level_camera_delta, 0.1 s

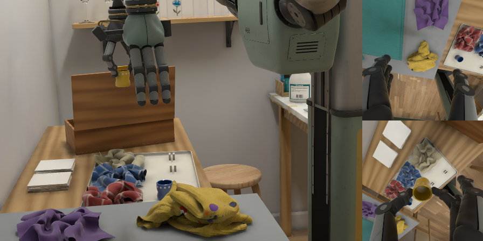R -180 209 1648, -1 100 -1, 65 1 76, 35, tips 0 -28 145, 23 78 145, 0 25 146, -23 78 145. L -74 180 1100, 1 100 0, -22 0 98, 126, tips 0 76 145, 23 -74 147, 0 -74 147, -23 -74 147. Base. Camera 511, -1 22 98, 100 5 0

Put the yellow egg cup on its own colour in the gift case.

R476487543501498500485t500510497i500500500m500485495r500500500 L500500500 B500500500
